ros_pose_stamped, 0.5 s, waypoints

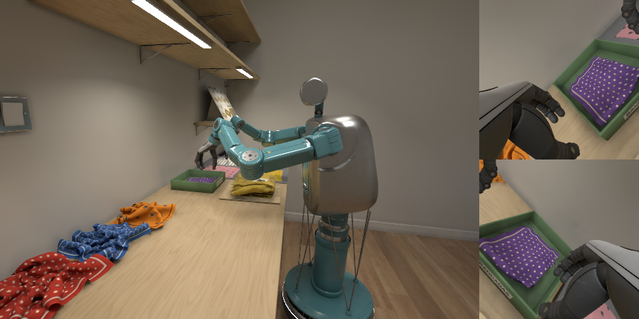R 626 -114 927, -7 4 -100, 99 14 -7, 46, tips 15 16 124, 21 77 126, 4 77 125. L 625 116 928, -8 -4 -100, -99 13 7, 45, tips 15 -17 124, 21 -77 125, 4 -77 125. Base. Camera 243 1182 1220, 20 -95 -22, -98 -21 1
right_pose: {position: {x: 0.6259, y: -0.1139, z: 0.9270}, orientation: {x: -0.654, y: -0.756, z: 0.008, w: 0.041}}
right_gripper: {position: 0.0457}
right_thumb: {thumb_x: 0.0149, thumb_y: 0.0164, thumb_z: 0.1244}
right_index: {index_x: 0.0212, index_y: 0.0774, index_z: 0.1255}
right_middle: {middle_x: 0.0043, middle_y: 0.0768, middle_z: 0.1251}
left_pose: {position: {x: 0.6250, y: 0.1161, z: 0.9276}, orientation: {x: 0.658, y: -0.752, z: -0.011, w: 0.043}}
left_gripper: {position: 0.0455}
left_thumb: {thumb_x: 0.0152, thumb_y: -0.0166, thumb_z: 0.1243}
left_index: {index_x: 0.0213, index_y: -0.0769, index_z: 0.1251}
left_middle: {middle_x: 0.0042, middle_y: -0.0773, middle_z: 0.1253}
base: {forward: 0.0000, left: 0.0000, turn_left: 0.000}

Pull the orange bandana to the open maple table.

right_pose: {position: {x: 0.6258, y: -0.1125, z: 0.9271}, orientation: {x: -0.654, y: -0.756, z: 0.009, w: 0.040}}
right_gripper: {position: 0.0459}
right_thumb: {thumb_x: 0.0150, thumb_y: 0.0162, thumb_z: 0.1244}
right_index: {index_x: 0.0212, index_y: 0.0776, index_z: 0.1255}
right_middle: {middle_x: 0.0044, middle_y: 0.0769, middle_z: 0.1251}
left_pose: {position: {x: 0.6250, y: 0.1174, z: 0.9274}, orientation: {x: 0.658, y: -0.752, z: -0.010, w: 0.044}}
left_gripper: {position: 0.0454}
left_thumb: {thumb_x: 0.0153, thumb_y: -0.0167, thumb_z: 0.1243}
left_index: {index_x: 0.0213, index_y: -0.0767, index_z: 0.1251}
left_middle: {middle_x: 0.0042, middle_y: -0.0777, middle_z: 0.1253}
base: {forward: -0.0001, left: 0.1108, turn_left: 0.003}
